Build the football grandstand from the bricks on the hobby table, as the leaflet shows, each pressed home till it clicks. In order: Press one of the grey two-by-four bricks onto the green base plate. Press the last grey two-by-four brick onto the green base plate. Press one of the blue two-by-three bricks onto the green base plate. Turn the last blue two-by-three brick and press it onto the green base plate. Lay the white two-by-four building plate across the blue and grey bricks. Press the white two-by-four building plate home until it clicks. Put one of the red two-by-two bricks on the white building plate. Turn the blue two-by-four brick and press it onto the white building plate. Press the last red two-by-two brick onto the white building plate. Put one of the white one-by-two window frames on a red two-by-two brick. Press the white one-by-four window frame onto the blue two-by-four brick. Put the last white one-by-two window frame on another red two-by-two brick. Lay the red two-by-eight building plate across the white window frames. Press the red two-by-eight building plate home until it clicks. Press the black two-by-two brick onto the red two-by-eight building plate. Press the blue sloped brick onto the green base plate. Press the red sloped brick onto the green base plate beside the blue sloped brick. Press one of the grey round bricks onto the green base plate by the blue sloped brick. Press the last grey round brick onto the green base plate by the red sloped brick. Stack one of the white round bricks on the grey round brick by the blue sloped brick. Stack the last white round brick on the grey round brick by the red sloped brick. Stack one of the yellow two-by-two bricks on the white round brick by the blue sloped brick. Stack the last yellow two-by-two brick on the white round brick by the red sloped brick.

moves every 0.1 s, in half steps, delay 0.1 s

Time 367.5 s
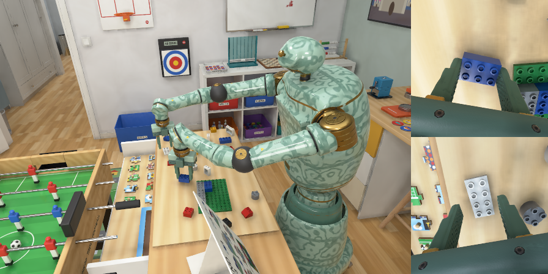C529 R442686560500600501596500528047e512622577 L472686496500600500598500482046e529636448

L538456450500424500500
L542482447500418498500
L544496447500414498500
L544498447500414498500
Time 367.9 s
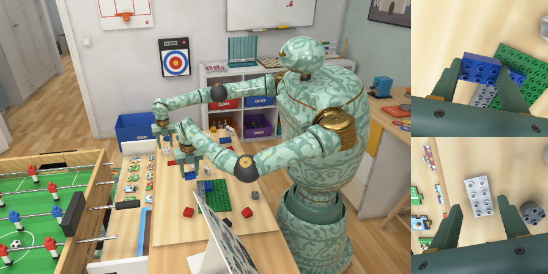C529 R442686560500600501596500528047e512623577 L480679485499600500592501539046e531634430

L542498447500414498500
L543498445500414498500
L545500445500414498500
L542500447500416498500
